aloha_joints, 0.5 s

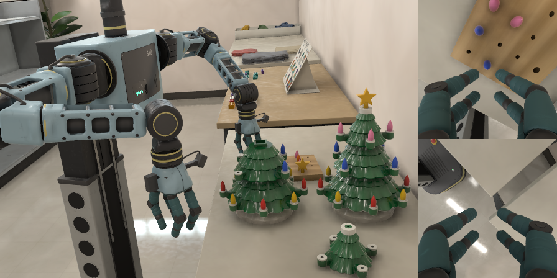R joints 88 94 -97 128 -96 83 -116, 344 -366 965, 0 0 -100, 87 -50 0, 27, tips 19 -22 131, 19 21 131, -19 21 130, -19 -21 130. L joints 84 85 -121 125 -114 61 5, 315 338 834, 0 0 -100, 75 -66 0, 22, tips 18 19 131, 19 -19 131, -19 -19 131, -19 19 131. Torso joints 743. Base. Camera 688 -1044 1406, -33 88 -33, 94 32 -9
[1.467, 1.491, -2.107, 2.185, -1.983, 1.068, 0.079, 0.20, 0.018, 0.019, 0.131, 0.019, -0.019, 0.131, -0.019, -0.019, 0.131, -0.019, 0.019, 0.131, 1.533, 1.646, -1.693, 2.236, -1.668, 1.443, -2.022, 0.24, 0.019, -0.022, 0.131, 0.019, 0.021, 0.131, -0.019, 0.021, 0.130, -0.019, -0.021, 0.130, 0.743, 0.000, 0.000, 0.000]

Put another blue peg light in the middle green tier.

[1.404, 1.423, -2.134, 2.116, -2.027, 0.982, 0.116, 0.20, 0.018, 0.020, 0.131, 0.019, -0.019, 0.131, -0.019, -0.019, 0.131, -0.019, 0.019, 0.131, 1.533, 1.647, -1.693, 2.237, -1.668, 1.443, -2.023, 0.25, 0.019, -0.022, 0.131, 0.019, 0.022, 0.131, -0.019, 0.022, 0.131, -0.019, -0.021, 0.131, 0.743, 0.000, 0.000, 0.000]
